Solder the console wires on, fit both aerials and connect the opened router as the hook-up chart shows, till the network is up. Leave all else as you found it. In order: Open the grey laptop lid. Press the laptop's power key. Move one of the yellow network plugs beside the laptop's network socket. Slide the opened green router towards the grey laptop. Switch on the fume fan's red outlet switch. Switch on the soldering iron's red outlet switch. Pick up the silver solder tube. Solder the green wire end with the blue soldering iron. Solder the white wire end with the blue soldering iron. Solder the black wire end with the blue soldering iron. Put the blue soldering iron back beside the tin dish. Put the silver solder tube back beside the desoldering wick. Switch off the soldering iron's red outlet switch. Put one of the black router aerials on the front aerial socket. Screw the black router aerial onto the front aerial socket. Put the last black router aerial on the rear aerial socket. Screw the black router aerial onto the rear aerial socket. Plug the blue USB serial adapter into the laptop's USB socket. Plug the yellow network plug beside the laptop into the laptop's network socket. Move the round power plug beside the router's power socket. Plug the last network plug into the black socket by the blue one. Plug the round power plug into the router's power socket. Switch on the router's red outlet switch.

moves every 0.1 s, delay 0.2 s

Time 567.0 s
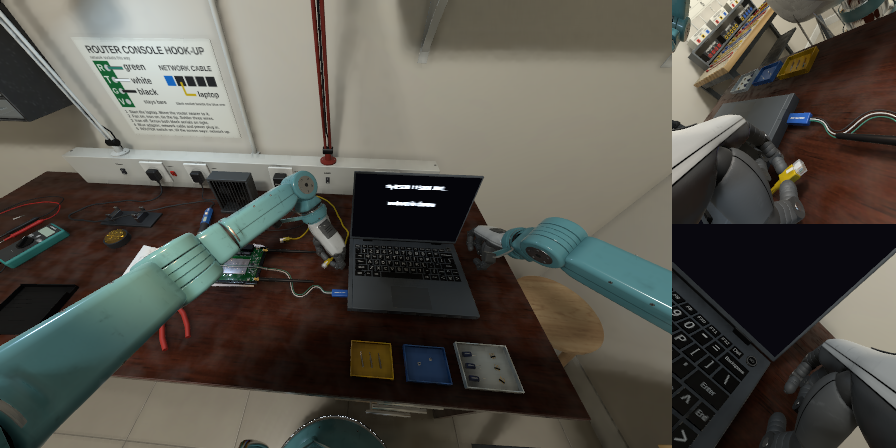C547 R588626333500600500506500600010t517526607i517568608m506535576e622567245 L493626331499600500420499560002t518466606i520442608m506456567e434575291 E503547

R494506500 L500497503500470499500
R494502501 L500498503500468499500m500499498
R494501501 L500499503500468500500
R496500500 L500499503501468500500
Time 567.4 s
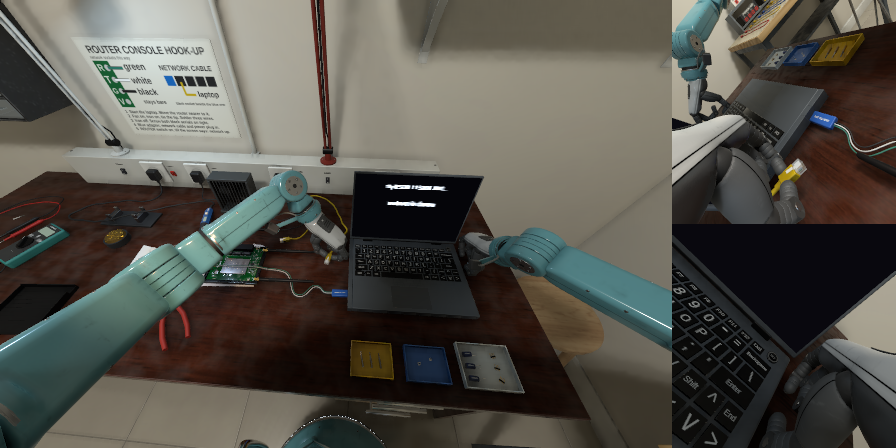C547 R585631332501600500506500600010t517526607i517568608m506535576e620570246 L493623332499600500403499525002t518466606i518442608m506456565e425581286 E503547

L500499503501468500500e482509488
L500499502501468500500
L500500502502468501500
L501500501503468503500
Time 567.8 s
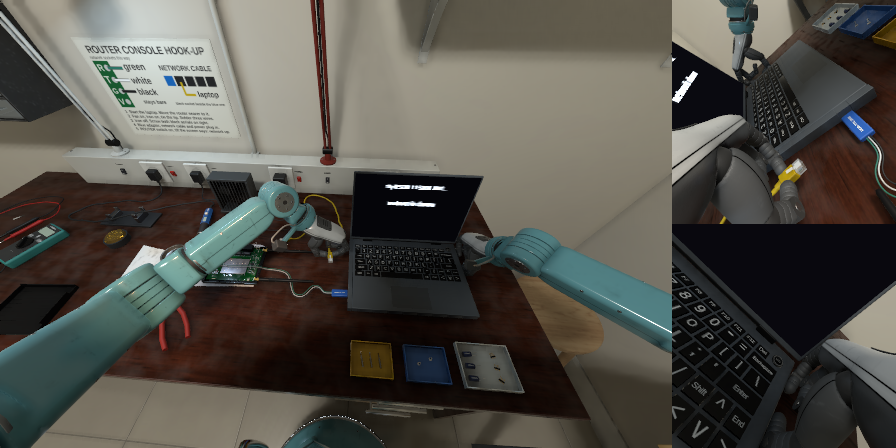C547 R584631333500600500507500600010t517526607i517568608m506535576e620570247 L493623333499600501402499478002t518466606i518442608m506455563e418585281 E503547

L501500501504468504500
L501501500504468504500
L501502500504468505500
L501501500505468506500
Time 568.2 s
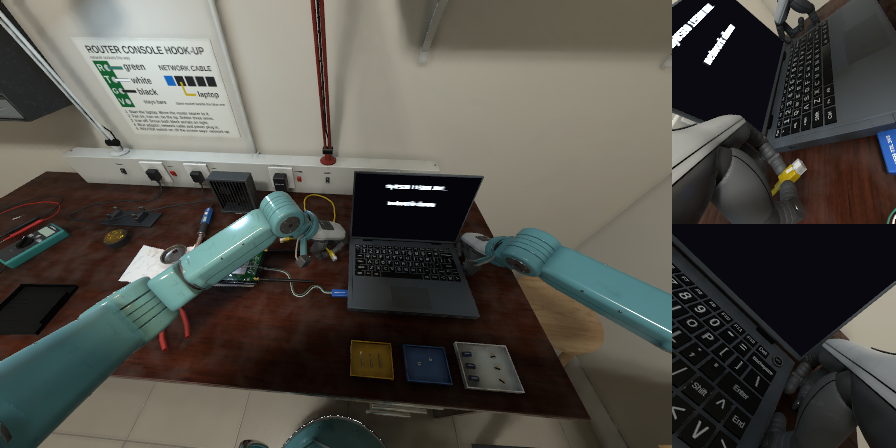C547 R584631333500600500507500600010t517526607i517568608m506535576e620570246 L493623334493600504423497436002t518466606i518442608m506455563e419590278 E503547

L502501501506469507500
L502503503505470507500
L502505506504472506500
L502507511503482504500
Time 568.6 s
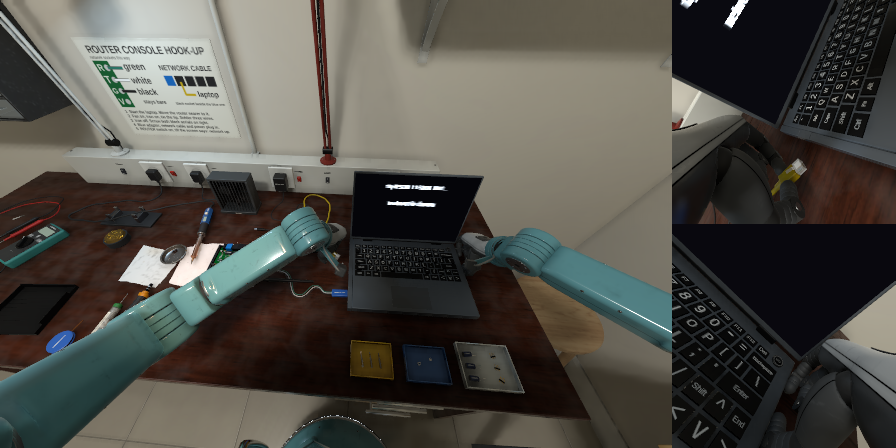C547 R584631332500600500507500600010t517526607i517568608m506535576e620570246 L493623334483598506459498409002t518466606i518442608m506455563e430593276 E503547

L502507514502493502500
L501505511
L501502504500500500500
hold
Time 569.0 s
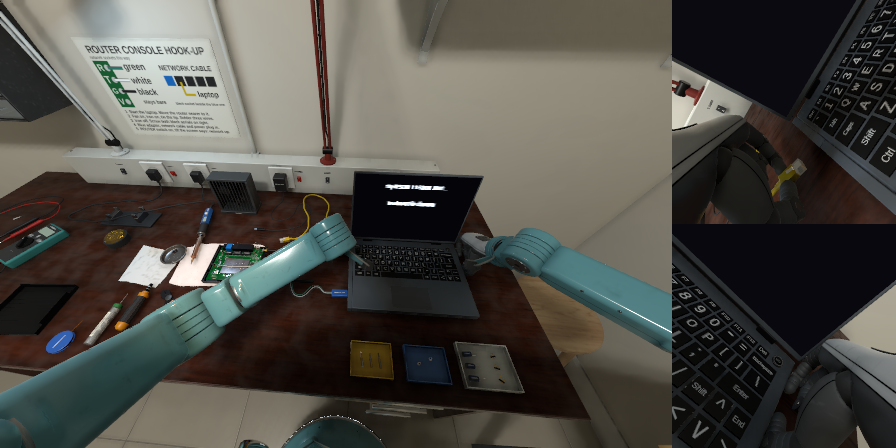C547 R584631333500600500507500600010t517526607i517568608m506535576e620570247 L494626339478597504480500402002t518466606i518442608m506455563e437593277 E503547

hold
hold
hold
hold
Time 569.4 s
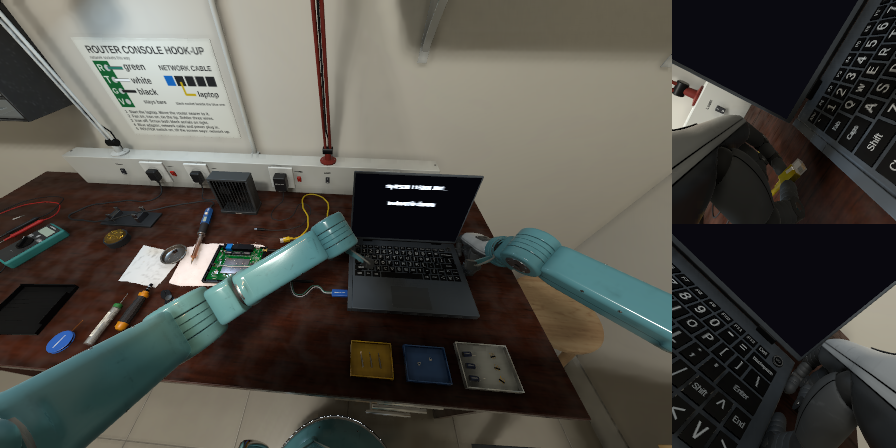C547 R584631333500600500507500600010t517526607i517568608m506535576e620570246 L494626339478597504480500402002t518466606i518442608m506455563e437593277 E503547

hold
hold
hold
hold
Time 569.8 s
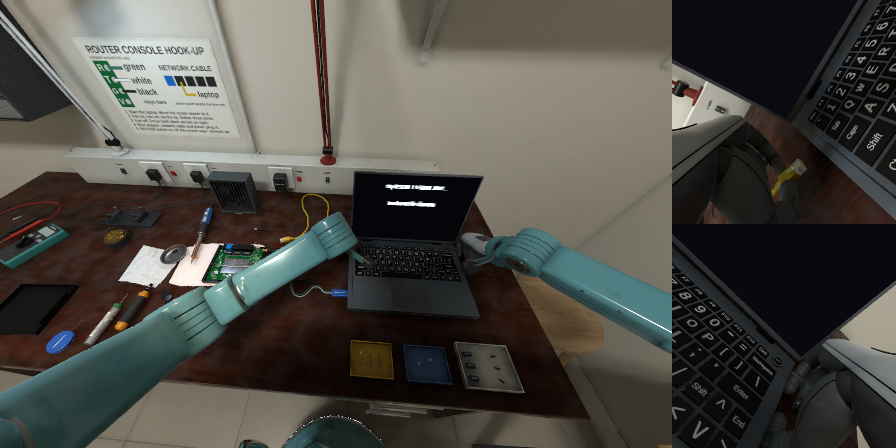C547 R584631332500600500507500600010t517526607i517568608m506535576e620570246 L494626339478597504480500402002t518466606i518442608m506455563e437593277 E503547

hold
L502503500501501501500
L505507500502503501500t501487493i503512492
L506509500503503501500t501483491i503516490
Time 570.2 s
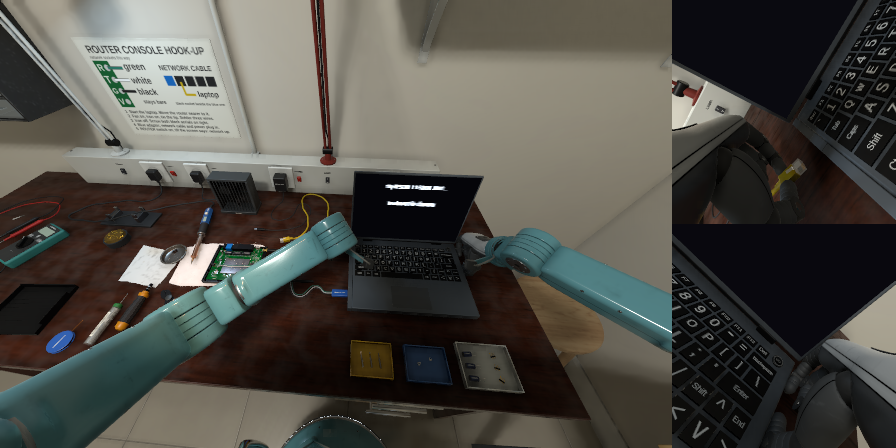C547 R584631332500600500507500600010t517526607i517568608m506535576e620570246 L494626339477597505480500402002t518466606i518442608m506455563e437593277 E503547

L505508500503502500500t501483490i503516489
L503505499501502500500i500517489
L501502499500501500500
L500500500
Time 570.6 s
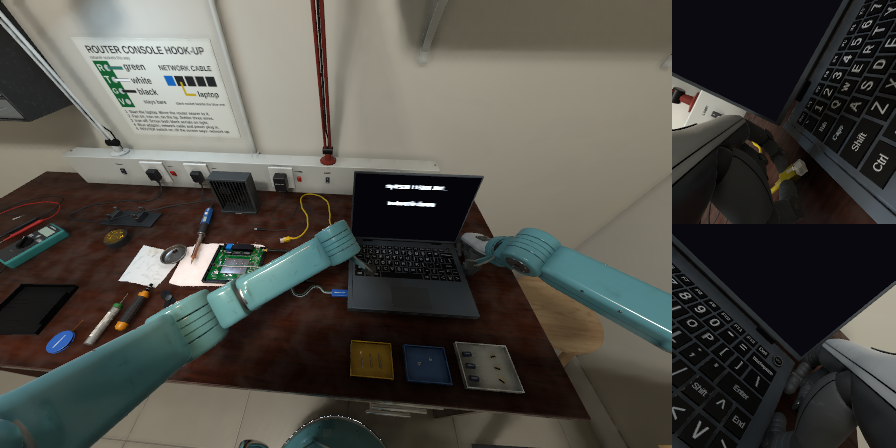C547 R584631332500600500507500600010t517526607i517568608m506535576e620570246 L496629339477597509476503403002t517465606i520442608m506455563e438594276 E503547

hold
hold
hold
hold
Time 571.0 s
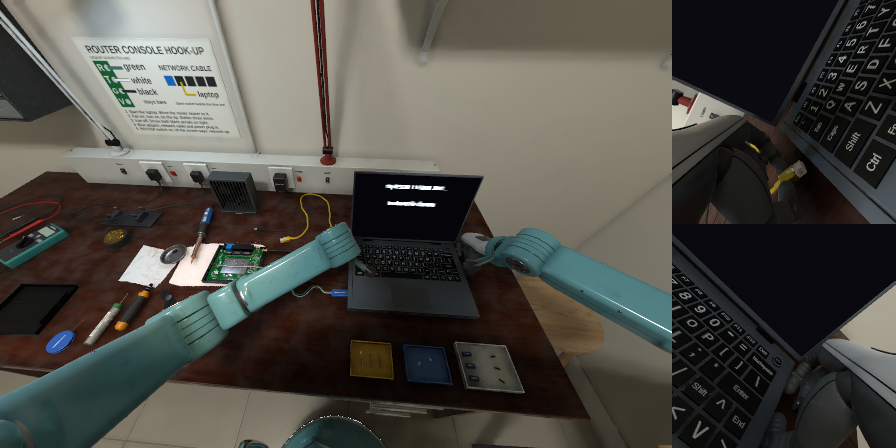C547 R584631333500600500507500600010t517526607i517568608m506535576e620570246 L497630339477597509476503403002t516465606i519442608m506455563e438594276 E503547

Lt504483490m499504501
hold
hold
hold
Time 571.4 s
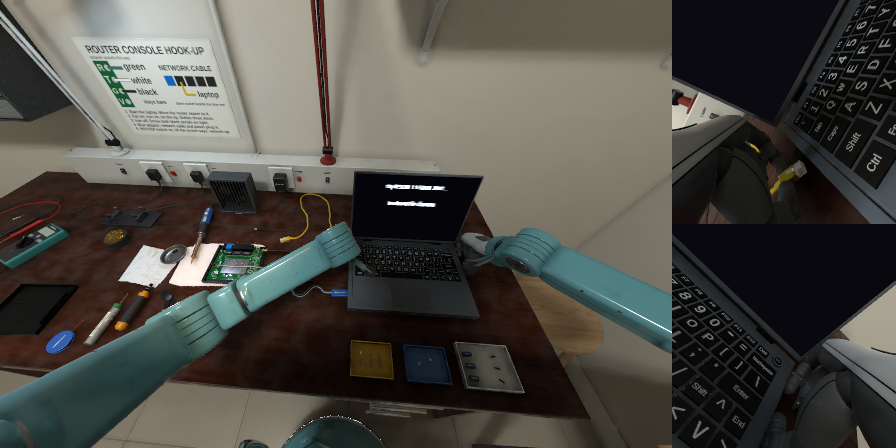C547 R584631333500600500507500600010t517526607i517568608m506535576e620570246 L497630339477597509476503403001t517465606i519442608m506457564e438594276 E503547

hold
hold
hold
hold
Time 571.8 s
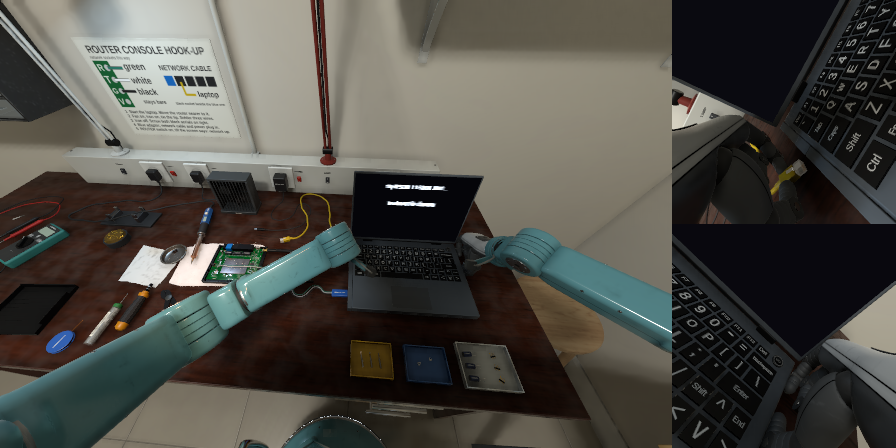C547 R584631332500600500507500600010t517526607i517568608m506535576e620570246 L497630339477597509476503403000t517465606i519442608m505459564e438594276 E503547

hold
hold
hold
hold
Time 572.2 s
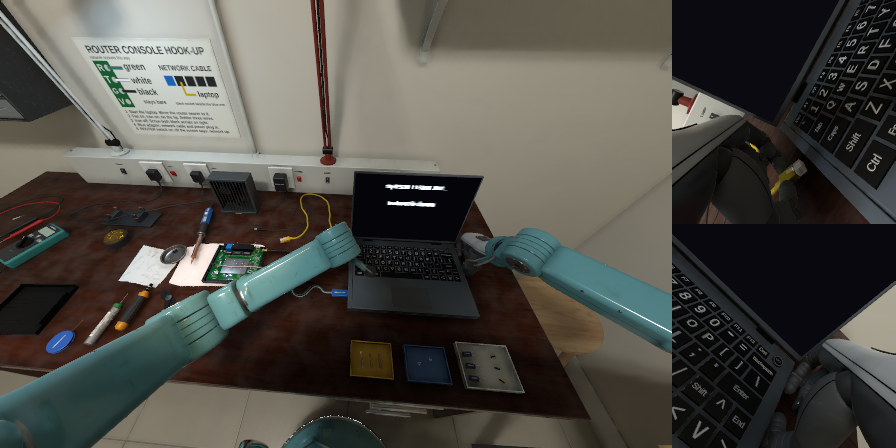C547 R584631332500600500507500600010t517526607i517568608m506535576e620570246 L497630339477597509476503403000t517465606i519442608m505459564e438594276 E503547

hold
hold
hold
hold
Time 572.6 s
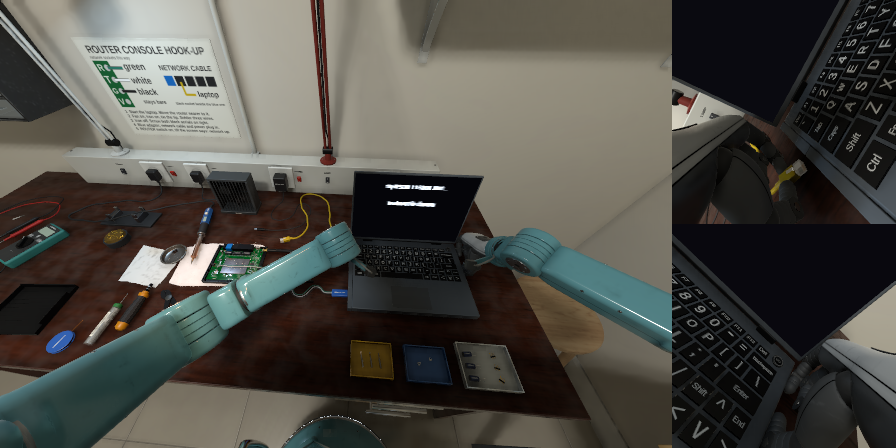C547 R584631332500600500507500600010t517526607i517568608m506535576e620570246 L497630339477597509476503403000t517465606i519442608m505459564e438594276 E503547

hold
hold
hold
hold
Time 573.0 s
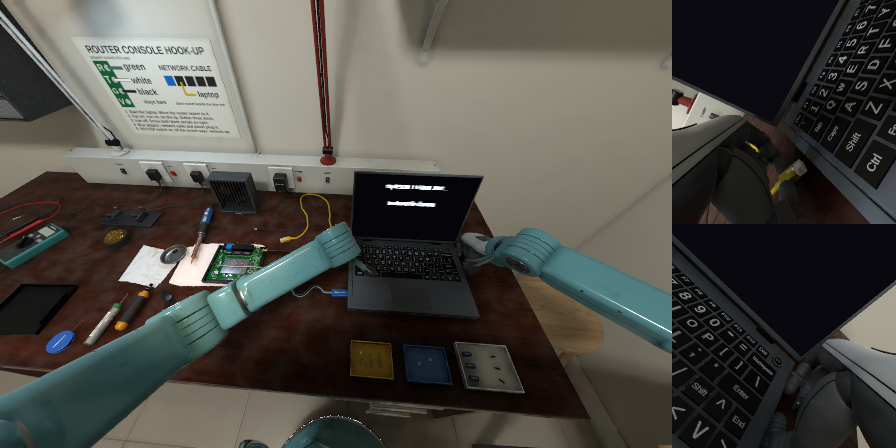C547 R584631333500600500507500600010t517526607i517568608m506535576e620570246 L497630339477597509476503403000t517465606i519442608m505459564e438594276 E503547

hold
hold
hold
L502500500502498500500
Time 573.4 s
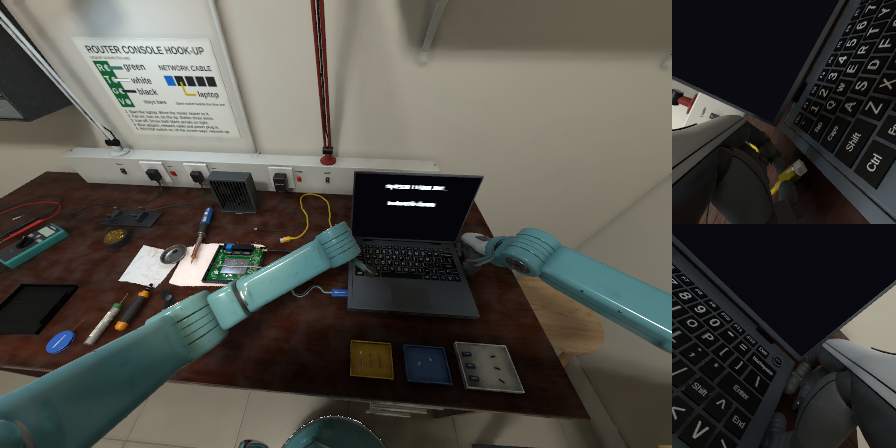C547 R584631332500600500507500600010t517526607i517568608m506535576e620570246 L497630339477597509476503403000t517465606i519442608m505459564e438594276 E503547

L503500499503496501500
L503500499503495501500
L503500499503496501500
L504500499502497500500
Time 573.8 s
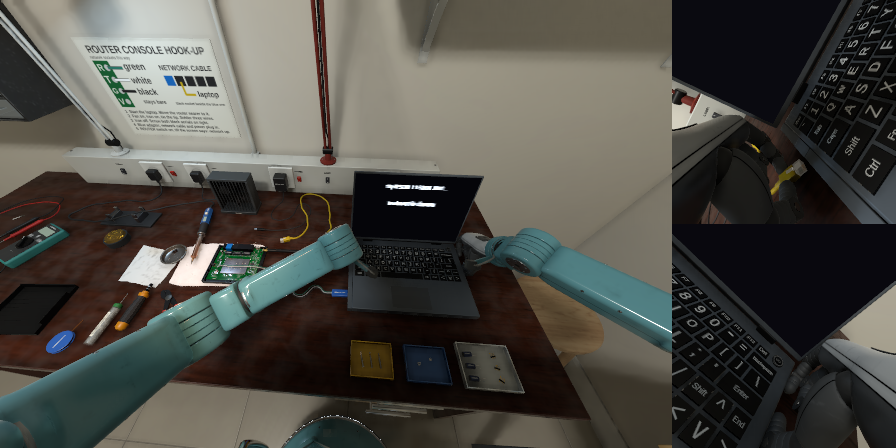C547 R584631332500600500507500600010t517526607i517568608m506535576e620570246 L497630339476596511480506402000t517465606i519442608m505459564e440594276 E503547

L504500499
L503500500
L503500500
L502499501
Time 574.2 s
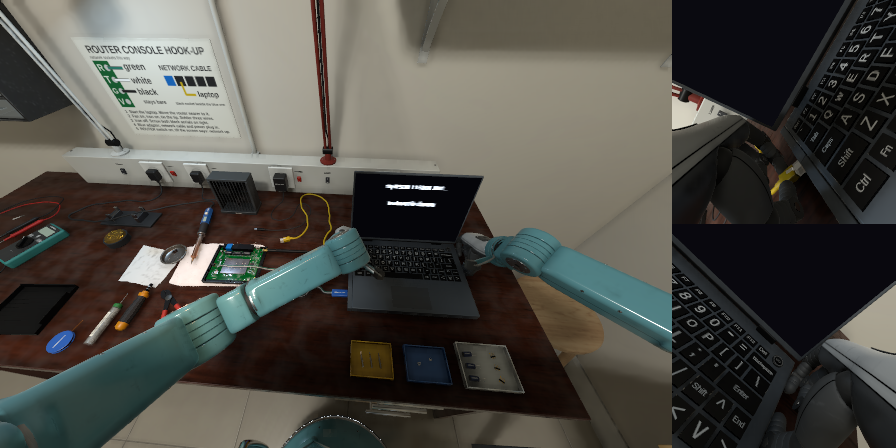C547 R584631333500600500507500600010t517526607i517568608m506535576e620570246 L499630339475596512483508402000t517465606i519442608m505459564e442595276 E503547

L501498503
L501498504
L501498503
L501499502500498496500
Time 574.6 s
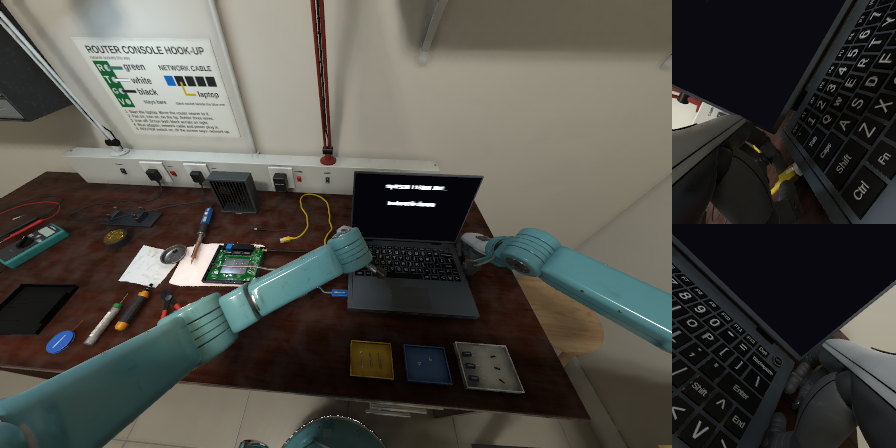C547 R584631333500600500507500600010t517526607i517568608m506535576e620570246 L500629339475596512483508402000t517465606i519442608m505459564e443594276 E503547

L500501500499496492500
L500502499498494490500
L501502499498494490500
L501502498499495491500
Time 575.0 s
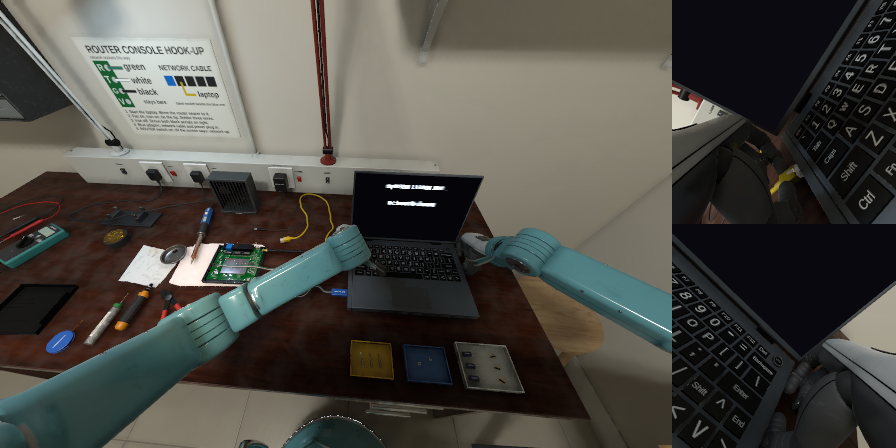C547 R584631333500600500507500600010t517526607i517568608m506535576e620570246 L500629340481598510487508401000t517465606i519442608m505459564e442595275 E503547

L501502498499495491500
L502502498500496493500
L502502497500496494500
L503501496500494496500
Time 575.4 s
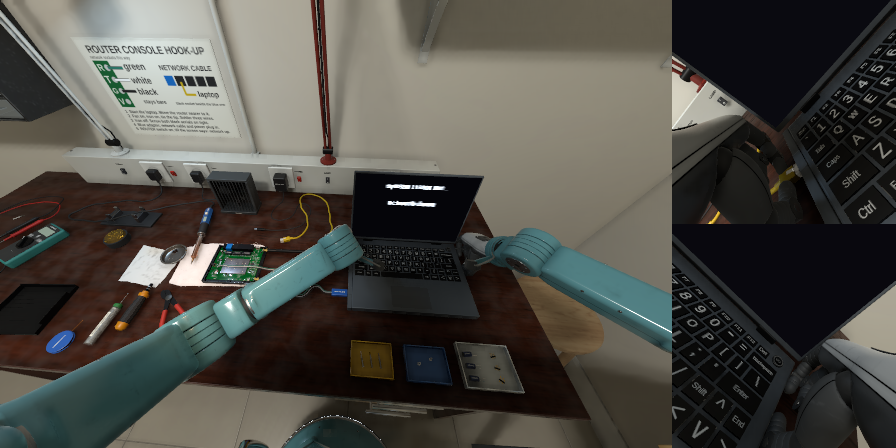C547 R584631332500600500507500600010t517526607i517568608m506535576e620570246 L500630339494600507496507400000t516465606i519442608m505459564e441597272 E503547

L504500496500493498500
L505501497500495500500e506499501
L506501498
L506501500500502499500
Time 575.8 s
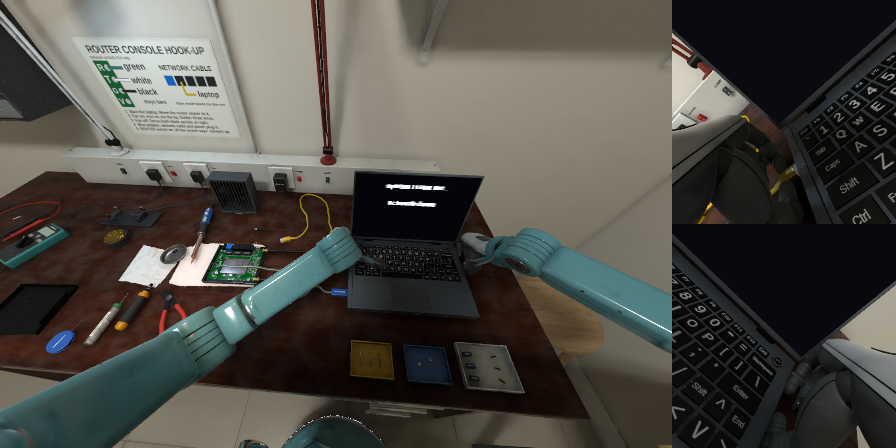C547 R584631332500600500507500600010t517526607i517568608m506535576e620570246 L501631338498600507505507400000t517465606i519442608m505459564e442598271 E503547

L506500501500505499500
L506499501500504499500
L507498500
L507498498500497499500
